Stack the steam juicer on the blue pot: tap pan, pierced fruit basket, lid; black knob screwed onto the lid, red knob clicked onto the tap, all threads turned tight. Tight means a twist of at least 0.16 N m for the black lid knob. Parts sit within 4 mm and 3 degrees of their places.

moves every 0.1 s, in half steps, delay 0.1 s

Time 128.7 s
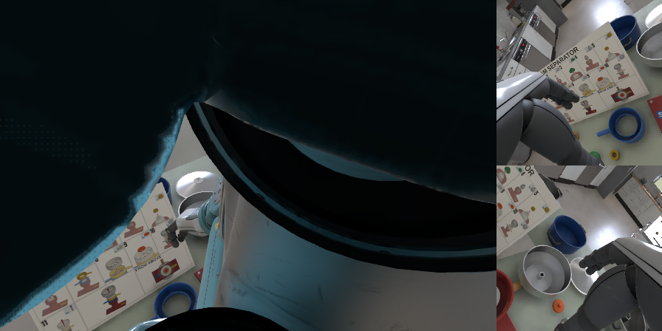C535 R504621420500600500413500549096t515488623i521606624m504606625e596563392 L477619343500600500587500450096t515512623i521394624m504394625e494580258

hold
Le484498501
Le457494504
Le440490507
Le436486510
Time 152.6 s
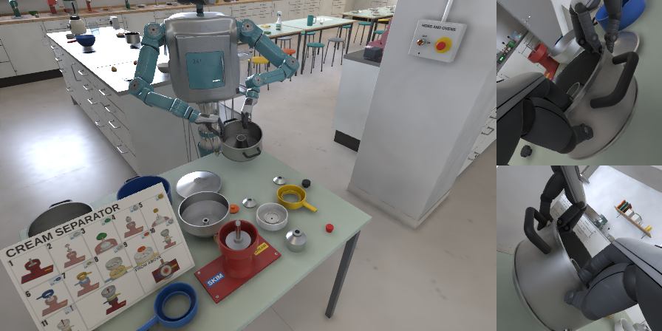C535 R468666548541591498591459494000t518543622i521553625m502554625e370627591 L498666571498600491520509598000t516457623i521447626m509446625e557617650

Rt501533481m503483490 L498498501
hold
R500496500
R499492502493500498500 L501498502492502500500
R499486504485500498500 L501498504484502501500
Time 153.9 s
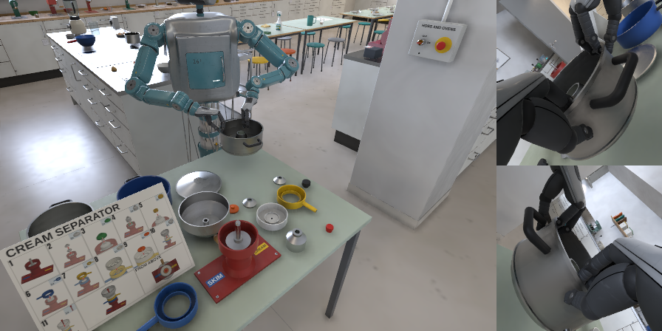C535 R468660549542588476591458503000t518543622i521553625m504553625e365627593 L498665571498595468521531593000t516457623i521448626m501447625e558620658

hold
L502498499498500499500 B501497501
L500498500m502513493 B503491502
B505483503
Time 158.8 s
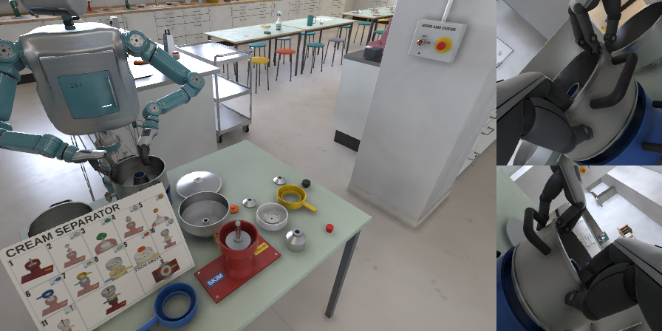C535 R372665466545588487588458523000t516542623i521553625m504553625e262629487 L397669494505595469500531595000t516457623i521447626m504447625e434622594

R498520501 L498520501
R498516501 L498516501m499514491
R501510502 L501510502
R501506502 L501506502
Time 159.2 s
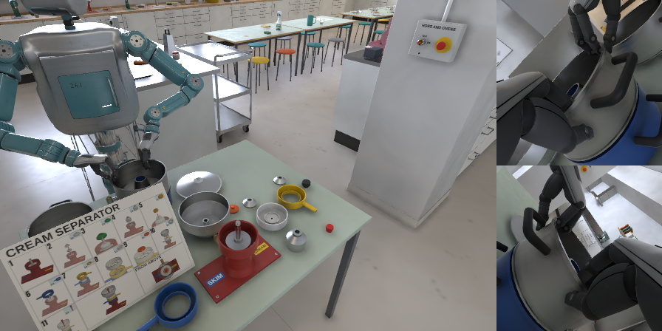C535 R372669466545588486588458523000t516542623i521553625m504553625e262630489 L396674494505595469501531595000t516458623i521448626m506447624e432624594

Lm501513493
R498498501
Rt495531483m502481486
R500500500t498525488i498479489m501484490 L500500500500500500500t503473486i497526486m499512493
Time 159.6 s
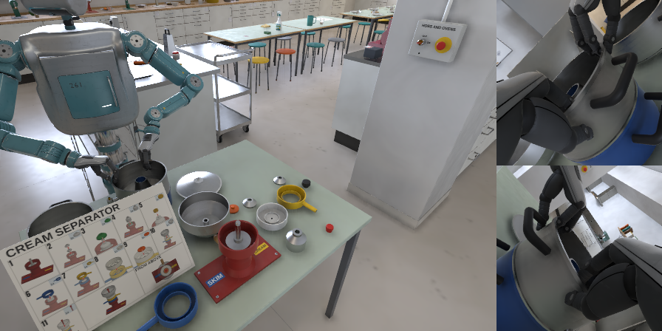C535 R372670466545588486588458523000t516542623i521553625m504553625e263630489 L396675494505595469501531595000t516458623i521448626m506447625e432624594

Rt498510496i499491496m501494496 Lt501489496i499510496m499505497
R500498500t500499500i500501500m499500500 L500498500t500501500i500499500m499500500
Ri500501500m499501500 Lt500501500m501499500
Rt499498500i500501500m499501500 Lt500501500i500498500m500498500
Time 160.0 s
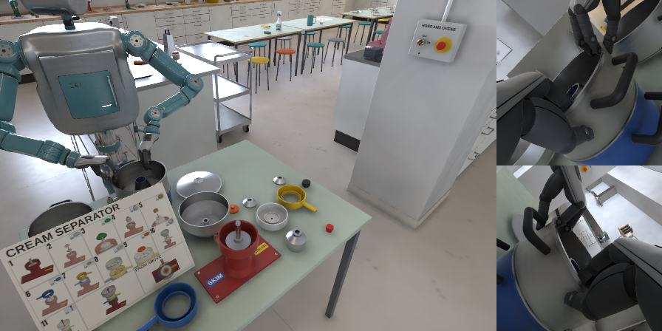C535 R372670466545588486588458523000t517541623i521554625m505554625e263630489 L396674494505595469501531595000t516459623i521447626m505446625e432624594

Rt499498500i500502500m500502500 Lt500501500i500498500m500498500
R500496500t499495500i500505500m500506500 L500496500t500505500i500494500m500495500
R500474500t499487501i500512500m500513500 L500474500t499513500i500487499m500489500
R500446500t499484501i500514500m500514500 L500448500t499517501i500485499m500485500
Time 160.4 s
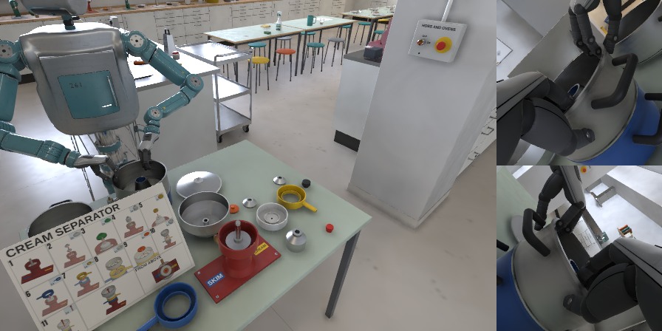C535 R372669466546588486588458523006t516537623i521558625m504558625e262630489 L396674494505595469501531595005t516462623i521442626m505442625e432624594

R498430501t499488501 L500434500t499513501m499489500
R498428499502502501500i500505500 L498430499i500495500
R487442491504504501500 L489442491500502500500
R472462481504506501500 L475456478498504501500e503492466
